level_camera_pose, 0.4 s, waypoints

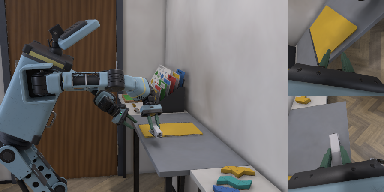R 62 548 1753, 21 77 -61, -94 -1 -34, 26. L -59 594 1945, 77 62 15, -43 67 -61, 34. Base. Camera 641, 0 21 98, 100 -1 0
R516637688521577439406499466026 L485649736577562515457567439034 B500500500

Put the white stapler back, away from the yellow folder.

R523638693549577459436499423000 L479645743575565515486538409034
